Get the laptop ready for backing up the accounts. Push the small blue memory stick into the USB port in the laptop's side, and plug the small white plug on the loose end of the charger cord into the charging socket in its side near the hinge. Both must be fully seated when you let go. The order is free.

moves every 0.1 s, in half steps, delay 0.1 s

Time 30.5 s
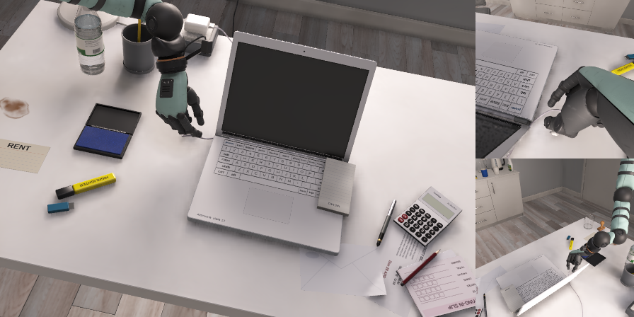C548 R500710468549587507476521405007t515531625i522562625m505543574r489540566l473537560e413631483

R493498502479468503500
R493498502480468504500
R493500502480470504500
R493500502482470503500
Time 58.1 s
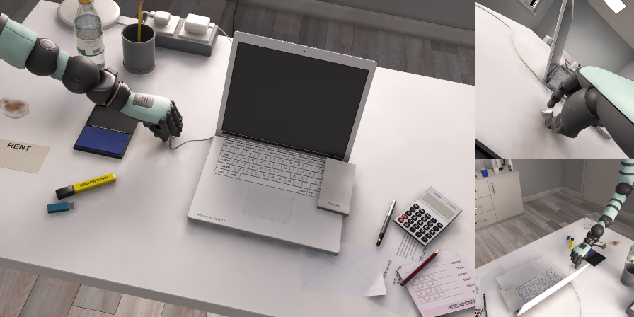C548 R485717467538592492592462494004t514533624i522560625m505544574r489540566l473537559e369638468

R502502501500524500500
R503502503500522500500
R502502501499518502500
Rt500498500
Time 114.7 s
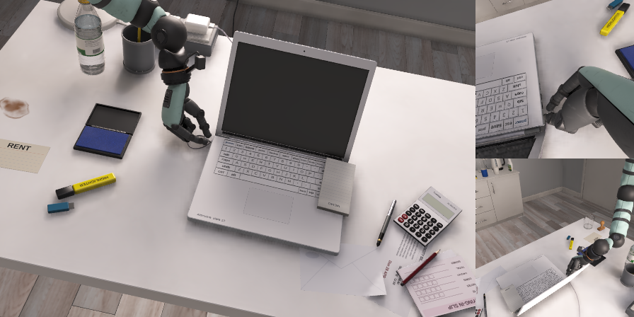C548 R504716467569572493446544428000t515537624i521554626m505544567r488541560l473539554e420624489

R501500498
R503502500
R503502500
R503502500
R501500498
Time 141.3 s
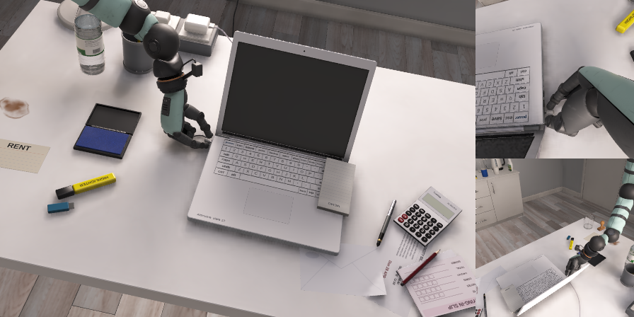C548 R504718467571570506457550425003t514533624i521557626m505545565r488542558l472539553e414623490

R498496499t501499500m500500506r500499505l500499504
R497494500499500502500m500500505r500499505l500499504
R496494502497498503500
R490494505496498507500m500500502
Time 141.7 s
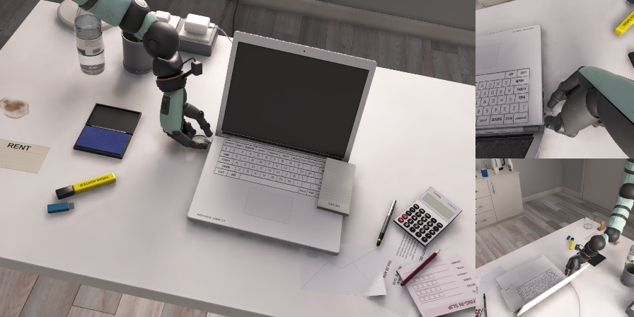C548 R504717467570571506457549425005t515532624i522561626m505544572r489540564l473538558e413623490

R486496507495500512500r500500501l500500501
R490498512494500513500m500500501r500500501
R494498516494498513500
R499500520495498509500
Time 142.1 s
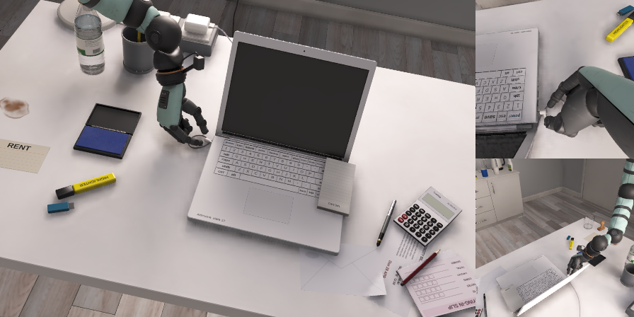C548 R501716468564577504453542422005t515532624i522561626m505544574r489540566l473538559e415623489

R503502518
hold
hold
hold
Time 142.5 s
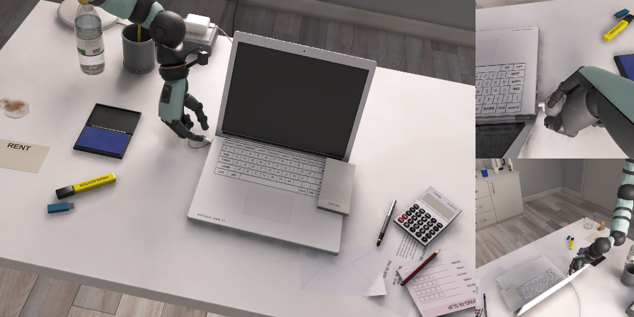C548 R502717471562578503453540421005t515532624i522561626m505544574r489540566l473538559e417624489

hold
R504500501
R508500499
R510500498
R506500500
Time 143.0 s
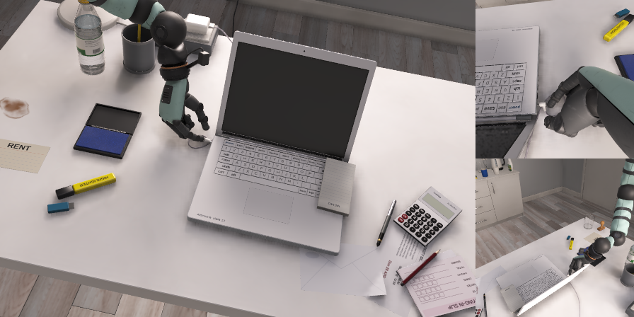C548 R502717471562579503453540421005t515532624i522561626m505544574r489540566l473538559e418624489

R506502500
hold
R506502500
R507504501
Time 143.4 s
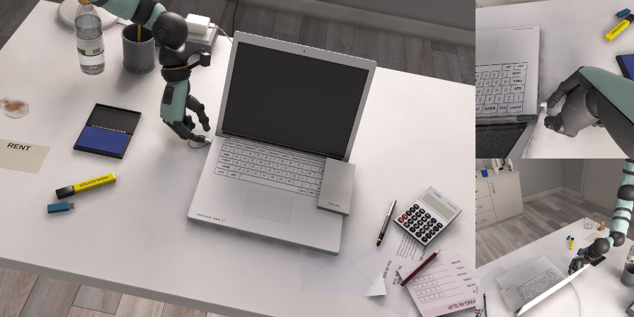C548 R503717471562579503452540421005t515532624i522561626m505544574r489540566l473538559e419624489

hold
hold
R506498500500500500500
hold
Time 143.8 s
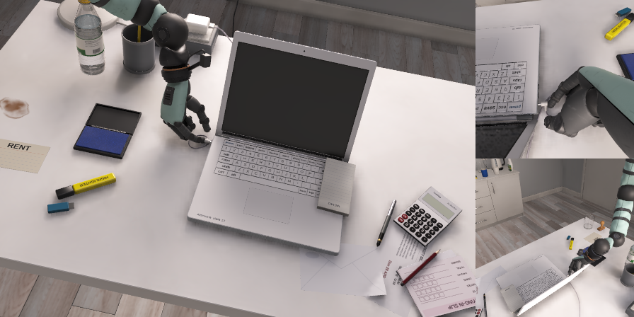C548 R503718471562579503452540422005t515532624i522561626m505544574r489540566l473538559e419624489

hold
R508500499
hold
R511498499
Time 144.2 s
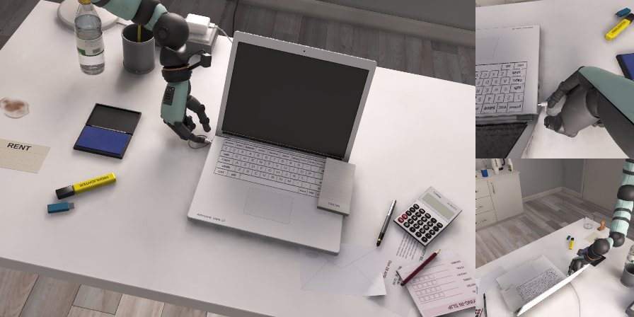C548 R503718471561579502452540422005t515532624i522561626m505544574r489540566l473538559e420624489

R513498500
R514498499i500501499
R514498499
R515496497
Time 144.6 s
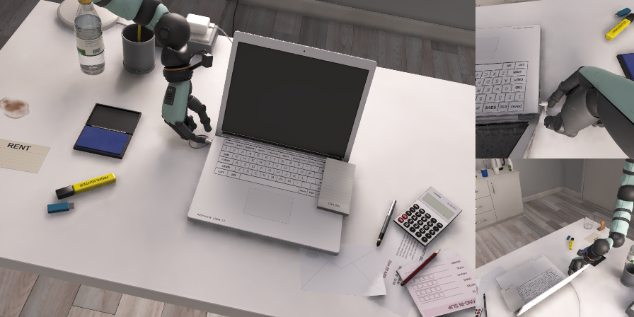C548 R503718471561579502452539422005t515532624i522561625m505544574r489540566l473538559e420624490

R517496499
Ri500499501
hold
hold
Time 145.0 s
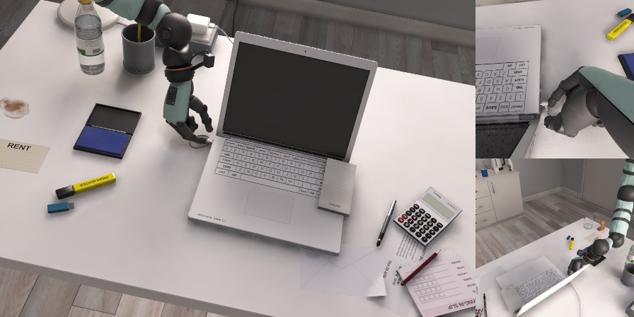C548 R504718471561579502452539422006t515532624i522562625m505544574r489540566l473538559e421624490

hold
Ri500499500
hold
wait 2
R507500501
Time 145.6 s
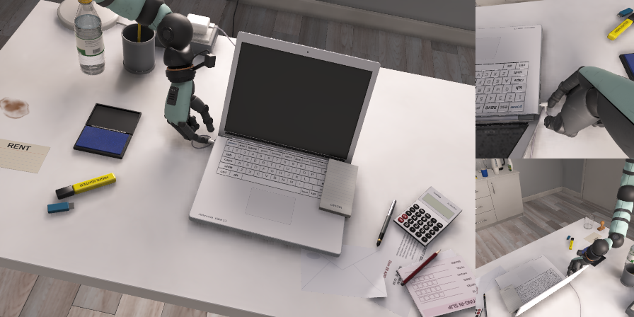C548 R505717471561579503452540422005t515532624i522561626m505544574r489540566l473538559e421624490

hold
hold
R507498501
R510498501
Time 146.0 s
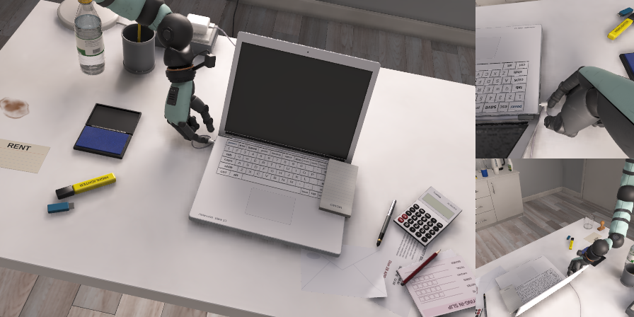C548 R505718471561579503452539422005t515532624i522561626m505544574r489540566l473538559e422624490

hold
R508498499
R510498498
hold
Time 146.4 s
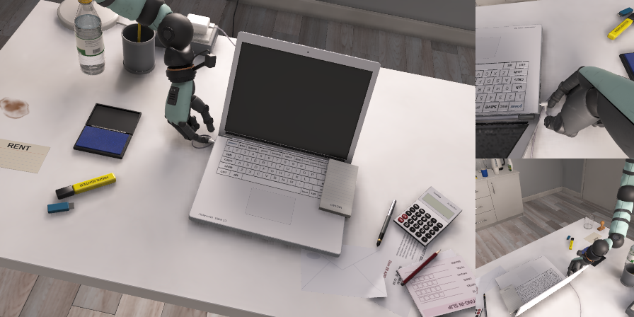C548 R505718471561579503452539422005t515532624i522561626m505544574r489540566l473538559e422624490

hold
R510498501
hold
R511498499
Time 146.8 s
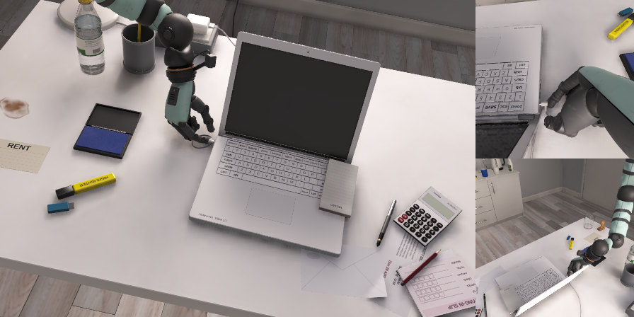C548 R505718471561579502452539422005t515532624i522561626m505544574r489540566l473538559e422624490

hold
Ri500501500
R513498500
hold
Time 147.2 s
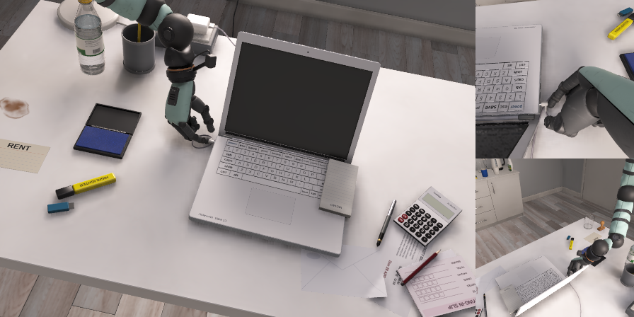C548 R505718471561579502452539422005t515532624i522561625m505544574r489540566l473538559e422624490

hold
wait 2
R511496499i500500501
hold
hold
